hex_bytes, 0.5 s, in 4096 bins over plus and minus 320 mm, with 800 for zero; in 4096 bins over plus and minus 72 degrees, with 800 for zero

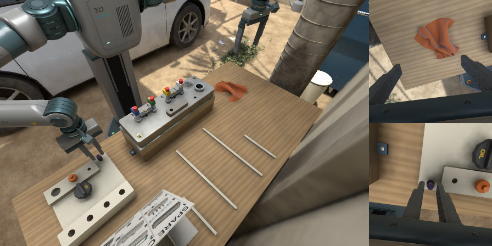R -351 642 330, 0 100 0, -72 0 -70, 26. L 315 442 828, 0 100 0, -83 0 -55, 128. Base. Camera 1482, 1 79 61, 100 -1 0

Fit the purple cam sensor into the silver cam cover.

8007FE840800800800CBF80080080080080080000D800800800
